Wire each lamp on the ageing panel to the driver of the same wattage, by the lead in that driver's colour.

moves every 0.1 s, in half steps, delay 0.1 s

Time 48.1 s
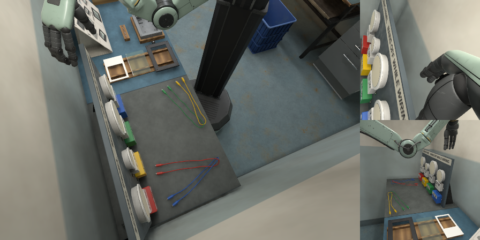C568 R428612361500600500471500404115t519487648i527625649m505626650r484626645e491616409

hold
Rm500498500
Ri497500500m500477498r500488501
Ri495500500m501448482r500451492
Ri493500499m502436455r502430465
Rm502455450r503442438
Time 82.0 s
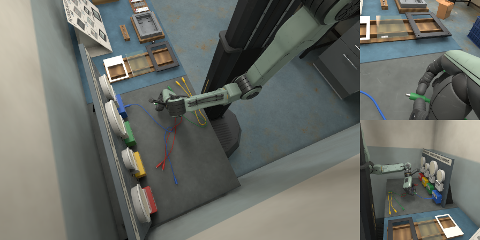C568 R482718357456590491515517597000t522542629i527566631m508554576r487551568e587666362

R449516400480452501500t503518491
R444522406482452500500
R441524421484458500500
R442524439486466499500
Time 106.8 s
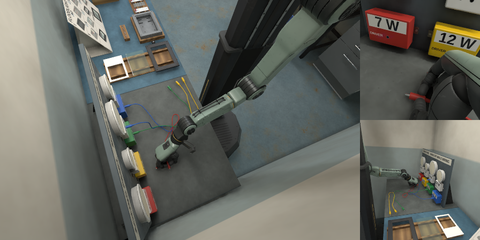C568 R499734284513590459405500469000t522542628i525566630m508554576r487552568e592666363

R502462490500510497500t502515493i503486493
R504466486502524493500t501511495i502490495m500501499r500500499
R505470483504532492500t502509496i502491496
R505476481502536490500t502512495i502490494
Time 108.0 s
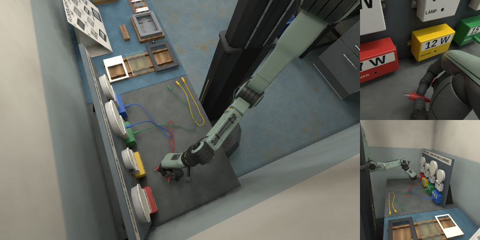C568 R502721266496588453417524551000t523542629i526566631m508554575r487552568e585664348

R496506451491560486500
R491510451487560487500
R486512455486558489500
R482514463488552492500t502518490i502482489
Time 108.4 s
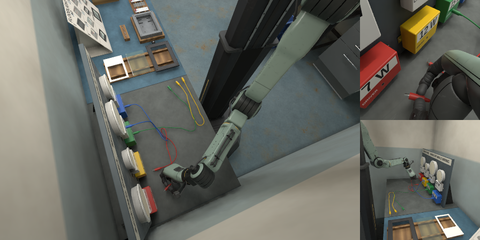C568 R499723255482584450451537579000t523542629i526566631m508554575r487552568e577657332

R479512471491542495500
R474512477493526495500
R473510483497512497500
R484504493
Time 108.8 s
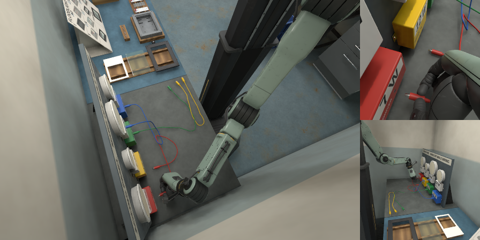C568 R493726250473583450471542586000t522542629i525566631m508554575r487552568e569650322

hold
Rt502516492i503484491r500500499
R502500499t501512494i502488493
Rt501509496i502491495
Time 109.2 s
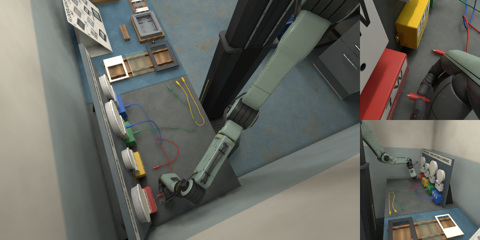C568 R493726250473583451471542586000t522542629i525565631m508554575r487552567e569650321

hold
hold
hold
R493496498
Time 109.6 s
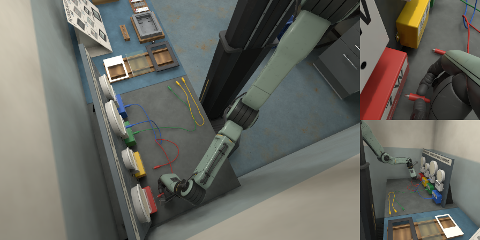C568 R493726250473583451471542586000t522542629i526565631m508554575r487552567e569650321

R488494494
R488496494
R493500498
R496498498
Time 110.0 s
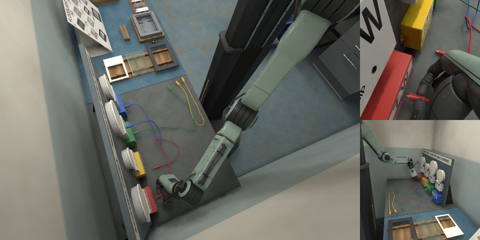C568 R490726249473583451471542586000t522542629i526565631m508554575r487552567e567648320

R499494498
R497494497
R495500497
R493502495498500501500t502511495i501490494r500500501
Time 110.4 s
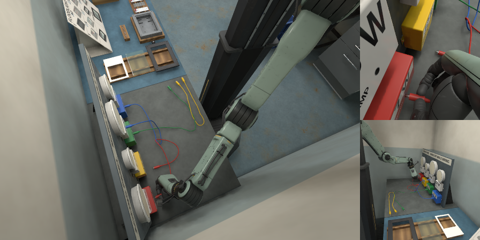C568 R490725249473583451471542586000t521542629i526566631m508554575r487552567e567648319

R493500495t502512494i501488493m500500501
R493498495t502514493i502486492
Rt502515492i503485491
R497500497500500500500t503517492i504483490
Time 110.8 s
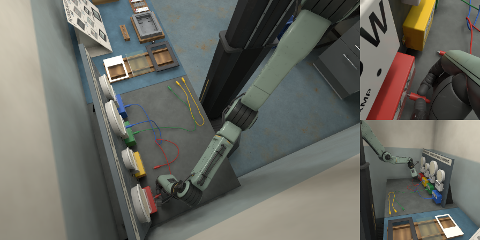C568 R489725248473582450471542586000t521542629i525566632m508554576r487552568e566648319

Rt503518490i503481488
hold
hold
hold
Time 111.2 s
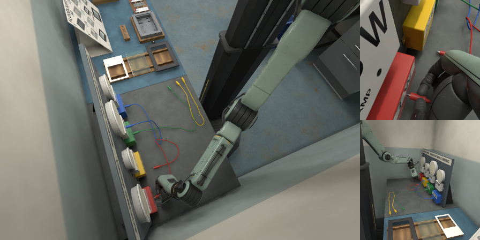C568 R489725248473582450471542586000t521543629i525566632m508554576r487552568e566648319

R493498495
R492498494
R491496492
R489496493
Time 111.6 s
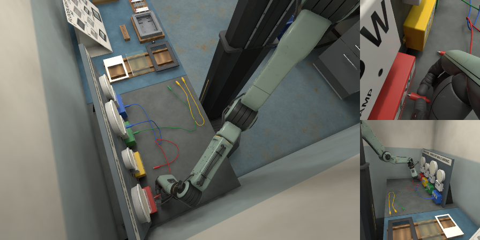C568 R489725248473583450471542586000t521543629i525566632m508554576r487552568e566647318

hold
hold
R488496492
R487496490
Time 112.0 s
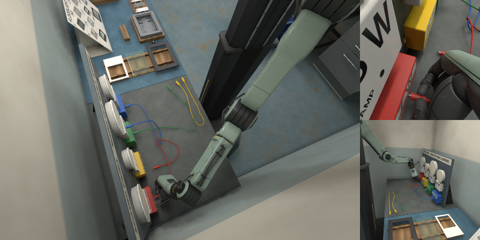C568 R489725248473583451471542586000t521543629i525566632m508554576r487552568e565647318

R484496490
R483496488
hold
hold
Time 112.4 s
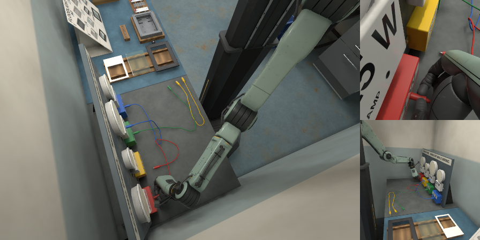C568 R488725248473583451471542586000t521543628i525566632m508554576r487552568e565646317

R497498497
R504498502
R504500502
hold
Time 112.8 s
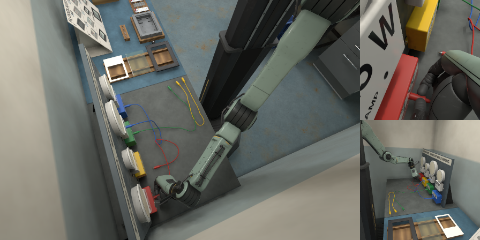C568 R488725248473582450471542586000t521542629i525566632m508554576r487552568e565647318

Rt503515493i503485491m500500499r500500499
Rt502512494i502488493
Ri503487493
Rt502508496i502493495m500499503r500499503
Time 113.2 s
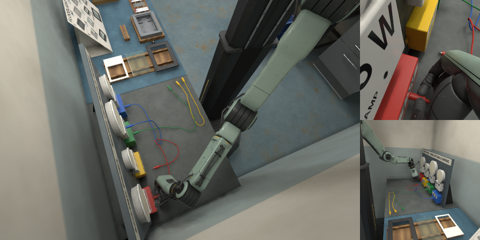C568 R488725248473582450471542586000t522542629i527566632m508554575r487552567e565647318

Rt500498500i498503497m500498508r500496508
Rt499493500i495511498m500500510r500499509
R500500500500500503500t500491501i498513499m500501509r500497508
R501500502500502503500t500493500i498510501m500500507r500499506
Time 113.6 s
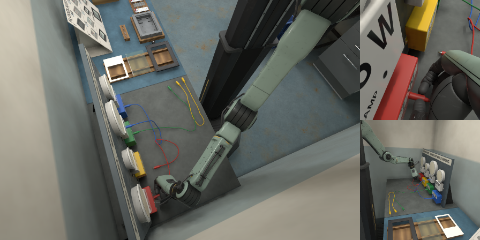C568 R488725248472582450470542586009t522536629i524576630m508553585r487549576e566647319

R501500502500502503500i499503500
R500500500498502504500t500500499i499500500
R503498500497502505500
R513486507498502504500
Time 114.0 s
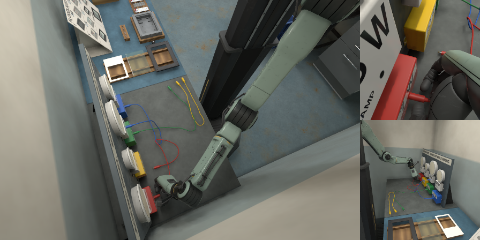C568 R488725248469581449471542586012t522534628i523579630m508552589r487548580e567648319

R525474515501502502500
R536460528507500502500
R538452544515500503500
R530456566523502507500
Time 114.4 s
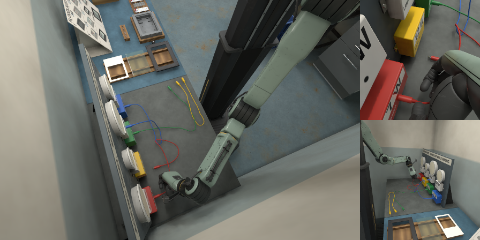C568 R495717255467583454470537588012t522534628i523579630m508552589r487548580e574654326

R518468586530504509500
R497498595533504509500
R482526595533504509500
R478548575530504509500
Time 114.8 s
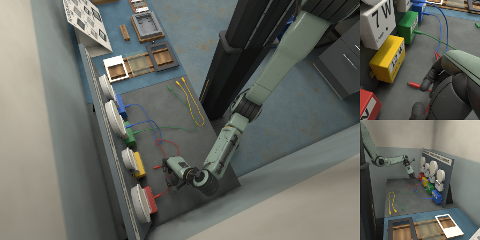C568 R495715275460588475471514595012t522534628i523579630m508552589r487548580e578658333

R482558551525504508500
R487554529515502506500
R494544512507502502500
R499524506
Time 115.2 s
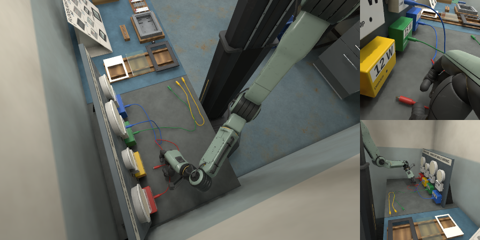C568 R492727283457589487472501596012t522534628i523579630m508552589r487548580e576657331

R500506503501500502500
hold
hold
R483512498500498500500t500501500i500499500
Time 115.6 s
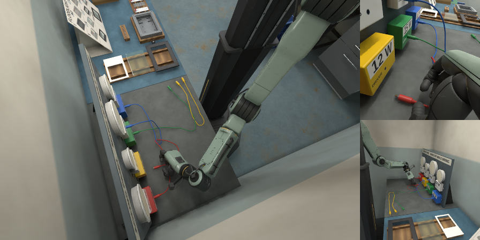C568 R492728283456589487472500596012t522534628i523579630m508552589r487548580e576657331

R467522498t500505500i501495500
R469526497500496497500
R482526497i500495500
R492520499i500495500
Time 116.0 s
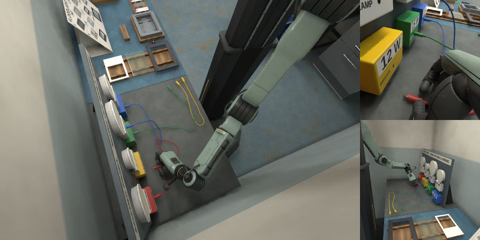C568 R486734283457589486470500595005t522539628i524574630m508552589r487548580e571653327

R498512501i500495500
R500506500t500501500i501495500
Rt500502500i501495500
Rt500503500i501495500
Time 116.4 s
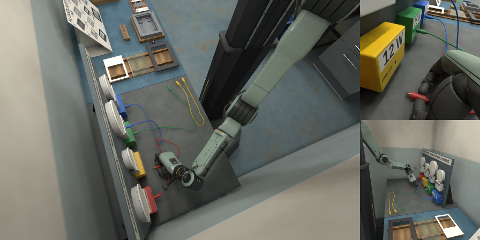C568 R486735282457589486470500595001t522540628i525568631m508552589r487548580e570653326

Rt500501500i500499499
Rt501506498i501495497m500500497r500501497
Rt501510496i502491495m500499496r500500496
Rt501511496i502489495
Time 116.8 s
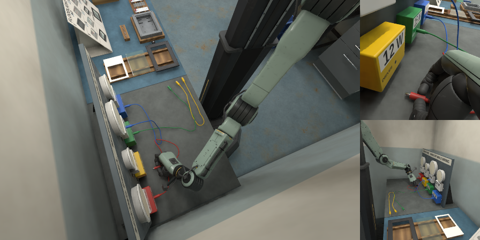C568 R486735282457589486470500595000t523542628i525566630m508552587r487549577e570653326

Rm500500496r500500497
Rm500500496r500500497
Rt501511495i501490494m500500496r500500497
Rm500500496r500501497
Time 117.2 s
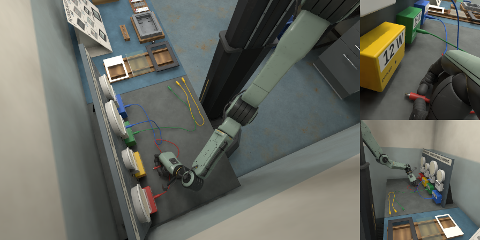C568 R486735282457589486470500595000t523542628i525566630m508552582r487548574e570653326

Rm500500496r500501497
R501500502t501513494i502488493m500500497r500501497
R501482502t502517492i503485491m500501497r500501497
R500462503t502516493i503486492r500501497
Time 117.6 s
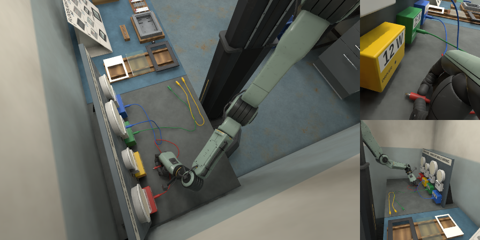C568 R486734283457589486470500595000t522542628i525566630m508552578r487550570e571653327

R497448505493498498500t501511495i502489494m500501498
R498442510486498496500t501512495i502488494m500502499r500501498
R496438511483500495500t502514493i503487492
R491432515482500494500t502516492i503485491
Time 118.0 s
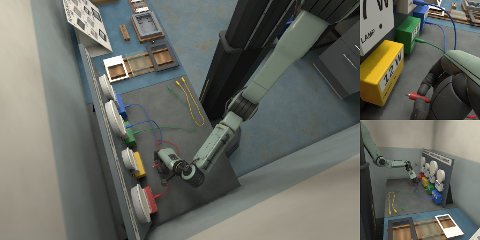C568 R485721284460589478469509595000t522542629i525566631m508554576r487551567e575658335

R485426517478498492500t503517491i504483490
R480422519478498492500t503518490i504483489
R469424515478498492500
R459438510479498494500
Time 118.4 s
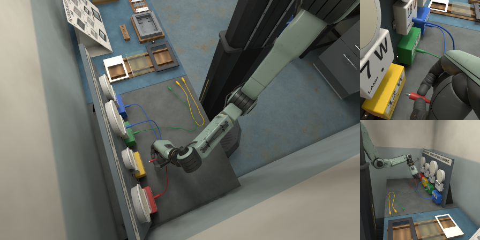C568 R481704287466586463469527591000t522542629i525566631m508555576r487551567e574660341

R456462500486500496500t502517491i503484490
R464484493493500498500t502516492i503485491
R482496494t501511495i502489494m500500499r500501500
R496500498t501509496i501491495
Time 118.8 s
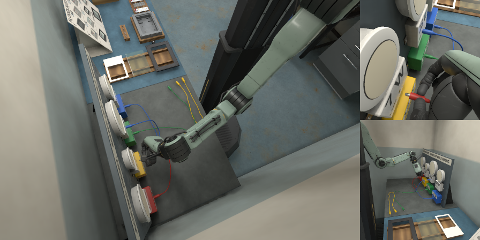C568 R474699286468584457469534589000t522542629i525566631m508555576r487552567e569658340

R500498500
hold
Rm500500501
hold
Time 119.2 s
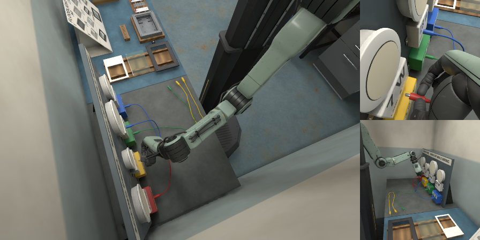C568 R474698286468584457469534589000t522542629i525566631m508554575r487552567e569658340

R496498498
R492498499
R489498499
R492500499
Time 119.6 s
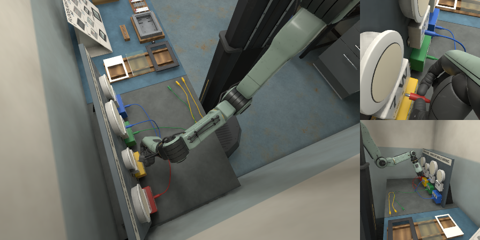C568 R472698286468584457469534589000t522542629i525566631m508555576r487552567e568657339

R496498498
R499494498
R497494497
hold
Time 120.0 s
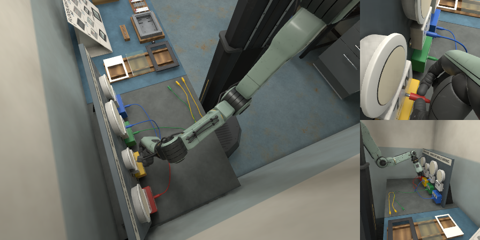C568 R471698286468584457469534589000t522542629i525566631m508555576r487552567e567657339

R495498497t502511495i501490494
R493500495t503513494i502488493
Rt503514493i503487492
R495498497t503516492i503485491
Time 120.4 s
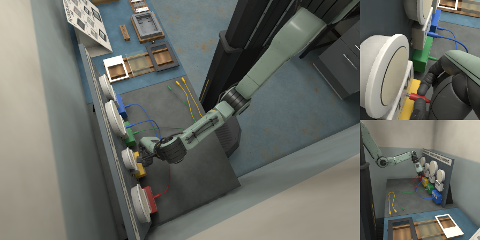C568 R471698286468584457470534589000t522543629i529567632m508555576r487552567e567656339

Rt502517491i499482489
Rt504517490i499481487
Ri504482488
hold
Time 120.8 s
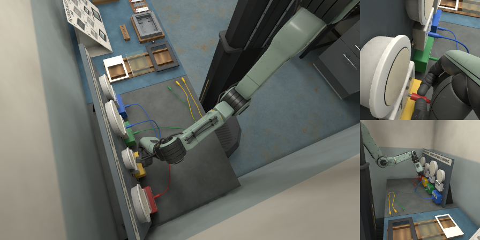C568 R470697285468584457469534589000t521543629i525566632m508555576r487552567e566656338

hold
R497502497
R496502495
R495502494
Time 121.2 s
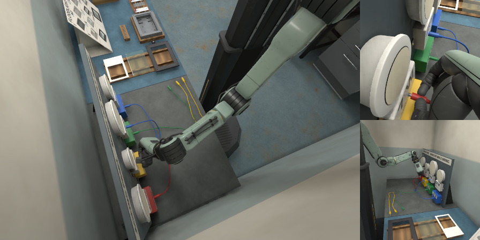C568 R470698285468584457469534589000t521543629i524567632m508555576r487552567e566656338

R492500494
R492500494
hold
hold
R488498494
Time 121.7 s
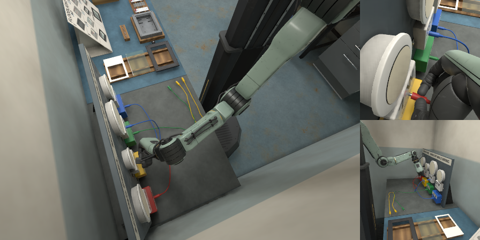C568 R470698285468584457470534589000t521543628i524567632m508555576r487552567e566656338

R485498494
R481496492
R480496491
hold
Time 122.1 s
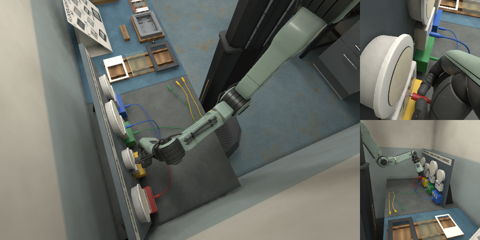C568 R469697284468584457470534589000t520543628i524567632m508555576r487552567e564655337

hold
R497500500
R504500505
R504502505
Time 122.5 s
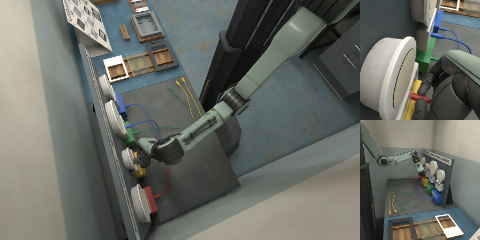C568 R469697284468584456469534589000t521543628i525566632m508555576r487552567e565656338

Rt503516492i503484490
Rt503517491
Rt503518490i503483488
Ri502482488
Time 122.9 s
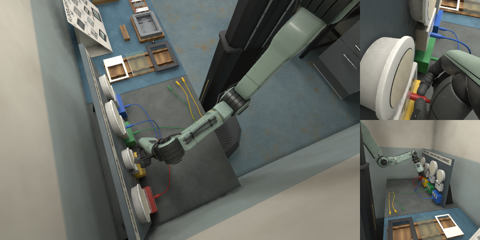C568 R469698285468584457469534589000t521543629i526566632m508555576r487552567e565656338

Rt502514493i501486492
Rt501505498i500495498
Rt500499500i500501500
R501500502498500501500
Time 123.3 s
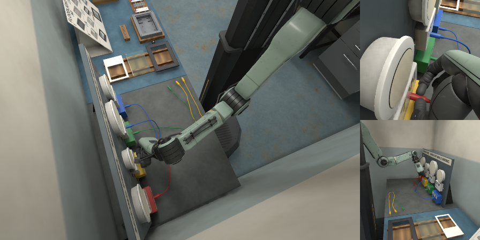C568 R469697285468584457469534589000t521542629i526566632m508555576r487552567e565656338

Rt500499500i500501500
R500500500500502503500t500499500i500501500
R500500500500502503500t500497500i500503500
R502502499498502504500t500493499i499508499m500499504r500498504
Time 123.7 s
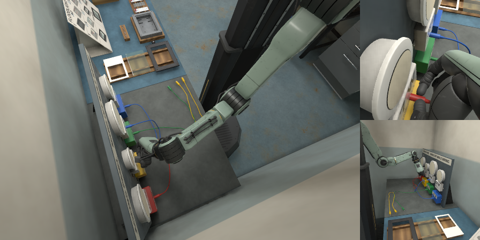C568 R469697285466583456470534589002t521540629i526568632m508555576r487552567e566656338

R503498500498502507500t501489501i498510499m500498508r500498506
R514486511t501494500i498508499m500498509r500499506
R529476523t501499500i498504499m500499508r500499507
R544472544502502499500t500503499m500500505r500499506
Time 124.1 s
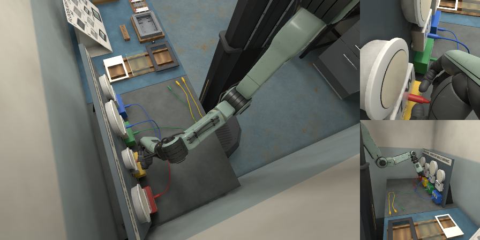C568 R471696287463582456470534589015t522531629i524578631m508552585r487550573e570658341

R551474566504506499500m500500503r500498505
R556482588506510501500m500500502
R558490603508512501500
R557498611511514501500r500500501
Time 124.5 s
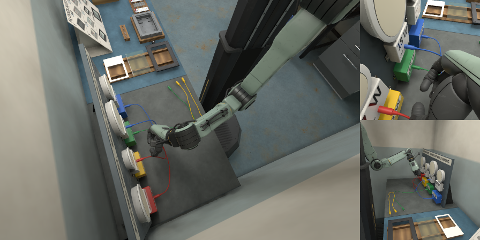C568 R483691303461583461474531591012t522534628i523579630m508552589r487548579e581664352

R552506615513514500500
R549512615512514498500
R545516615512514498500
R543522617512514498500
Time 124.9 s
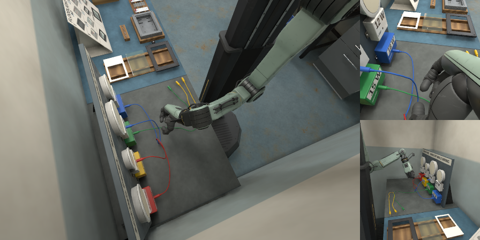C568 R494692329458586471484524596012t522534628i523579630m508552589r487548580e595667364

R543524617512516498500
R542526615512516498500
R541530614513514500500
R539534615513514500500
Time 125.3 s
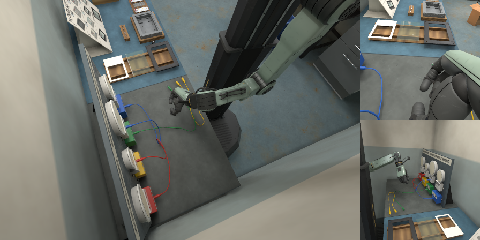C568 R503697355456588482494517598012t522534628i523579630m508552589r487548580e610666372

R539538615512514498500
R538544613512516498500
R536548610512516498500
R534554609512514498500
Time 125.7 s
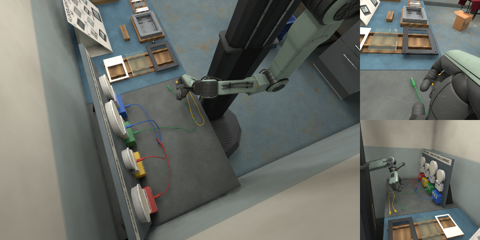C568 R511706381456590494504509599012t522534628i523579630m508552589r487548580e623664372

R532560603512514498500
R527564587512514498500
R520564569510512500500
R514558545507508499500
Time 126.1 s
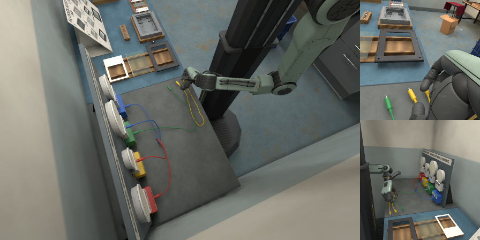C568 R517720402457590503514503599012t522534628i523579630m508552589r487548580e627663367

R509548524
R503528510
hold
R500502500
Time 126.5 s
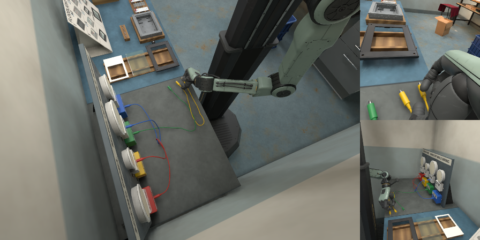C568 R519728407458590506516501599012t522534628i523579630m508552589r487548580e627663366

hold
R497500500
R488502502
R480508504
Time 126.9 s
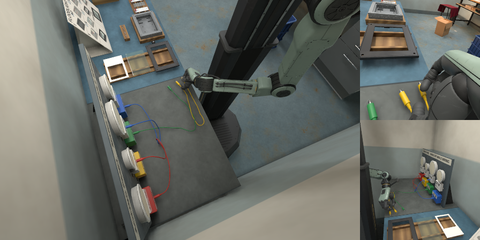C568 R518728407458590507516500599012t522534628i523579630m508552589r487548580e626664366

R477516503
R478522502
R487522503
R492520499
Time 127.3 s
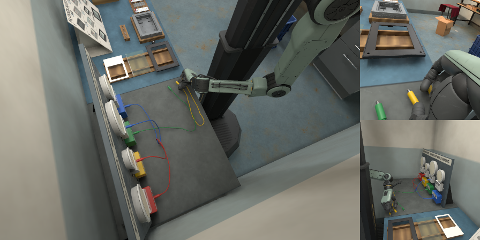C568 R514732408458590507516500599012t522534628i523579630m508552589r487548580e620665366

R481512487
R469504474
R466500471
R473500473500500500500
